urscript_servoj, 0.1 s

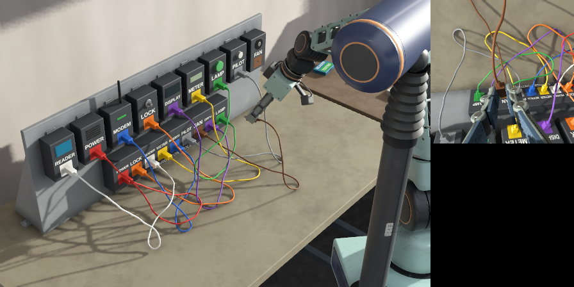R joints -6 17 18 109 22 29 -50, 527 275 204, 31 42 -85, -81 58 -1, 15. Torso joints 369. Base. Camera -996 556 1209, 81 -9 -58, -11 -99 0
servoj([-0.1044, 0.2990, 0.3110, 1.9053, 0.3849, 0.5073, -0.8702])
rq_move(228)
set_torso([0.369])
set_base([0.000, 0.000, 0.0000])

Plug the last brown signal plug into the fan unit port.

servoj([-0.0546, 0.3539, 0.2864, 1.8009, 0.3821, 0.5536, -0.8873])
rq_move(255)
set_base([0.000, 0.000, 0.0001])
